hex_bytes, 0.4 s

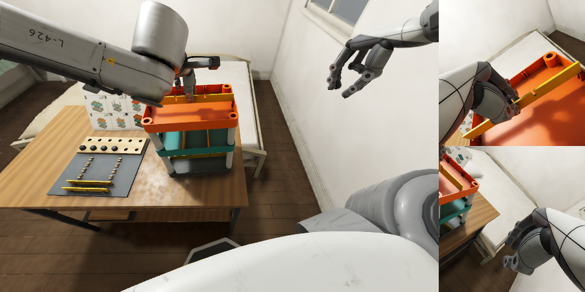R 291 206 339, -1 100 1, -28 -1 96, 19, tips 16 33 134, 26 68 135, 6 68 136, -10 43 71. L -91 285 420, -2 99 10, 9 10 -99, 0, tips 17 -42 134, 26 -57 135, 8 -57 135, -11 -38 69. Base. Head -17 52. Camera 626, 0 79 62, 100 0 0

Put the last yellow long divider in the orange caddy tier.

800800800800800800D0E8008008008008008008008008008008008008017F8820800800800FFF800800800800800800800800800800800800800800800800800
